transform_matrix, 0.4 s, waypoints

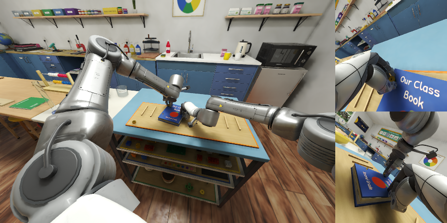R 632 348 40, 23 50 -83, 35 76 55, 0, tips 22 48 87, 18 55 136, 6 47 81, -11 36 72. L 662 469 48, 0 0 -100, -45 -89 0, 14, tips 16 -35 134, 25 -64 135, 5 -67 135, -11 -44 67. Base. Camera 122 56 488, 63 50 -59, 62 -78 0
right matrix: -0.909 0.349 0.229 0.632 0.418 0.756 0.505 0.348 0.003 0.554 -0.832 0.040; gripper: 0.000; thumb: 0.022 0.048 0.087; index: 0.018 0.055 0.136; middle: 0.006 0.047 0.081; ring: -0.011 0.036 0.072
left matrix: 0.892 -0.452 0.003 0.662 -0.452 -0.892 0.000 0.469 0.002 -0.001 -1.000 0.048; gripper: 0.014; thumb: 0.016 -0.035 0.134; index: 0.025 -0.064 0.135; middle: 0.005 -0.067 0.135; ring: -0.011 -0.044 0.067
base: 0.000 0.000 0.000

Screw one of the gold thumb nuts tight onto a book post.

right matrix: -0.909 0.351 0.227 0.632 0.418 0.761 0.496 0.349 0.001 0.546 -0.838 0.031; thumb: 0.023 0.048 0.086; index: 0.019 0.051 0.134
left matrix: 0.645 -0.764 -0.001 0.662 -0.764 -0.645 0.000 0.470 0.000 0.001 -1.000 0.048; gripper: 0.000; thumb: 0.018 -0.066 0.121; index: 0.023 -0.049 0.130; middle: 0.006 -0.050 0.128; ring: -0.011 -0.045 0.063
